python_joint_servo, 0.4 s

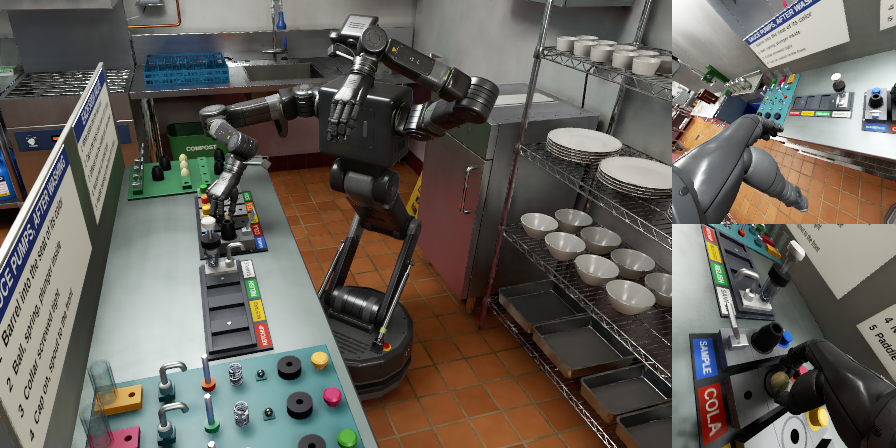R joints 79 46 -80 108 46 -76 65, 531 -178 959, 4 -2 -100, 100 0 4, 20, tips 15 30 124, 24 66 125, 5 65 125, -10 43 56, -22 42 51. L joints 129 43 -83 103 92 -97 60, 437 166 1274, 0 0 -100, -100 0 0, 96, tips 15 12 123, 21 -106 124, 4 -106 125, -13 -107 122, -28 -104 102. Torso joints 306. Base. Camera 1510 761 1705, -75 -43 -50, -50 86 2
right.servo_j([1.378, 0.800, -1.401, 1.889, 0.801, -1.325, 1.130])
right.gripper.move(0.020)
right.move_thumb(0.015, 0.030, 0.124)
right.move_index(0.024, 0.066, 0.125)
right.move_middle(0.005, 0.065, 0.125)
right.move_ring(-0.010, 0.043, 0.056)
right.move_little(-0.022, 0.042, 0.051)
left.servo_j([2.248, 0.748, -1.452, 1.792, 1.598, -1.686, 1.047])
left.gripper.move(0.096)
left.move_thumb(0.015, 0.012, 0.123)
left.move_index(0.021, -0.106, 0.124)
left.move_middle(0.004, -0.106, 0.125)
left.move_ring(-0.013, -0.107, 0.122)
left.move_little(-0.028, -0.104, 0.102)
torso.move(0.306)
base.move(0.000, 0.000, 0.000)

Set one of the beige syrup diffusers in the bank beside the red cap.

right.servo_j([1.357, 0.800, -1.411, 1.885, 0.784, -1.312, 1.136])
right.gripper.move(0.005)
right.move_thumb(0.018, 0.058, 0.113)
right.move_index(0.021, 0.052, 0.121)
right.move_middle(0.005, 0.051, 0.119)
right.move_ring(-0.010, 0.042, 0.056)
right.move_little(-0.021, 0.042, 0.051)
left.servo_j([2.248, 0.746, -1.452, 1.789, 1.598, -1.686, 1.046])
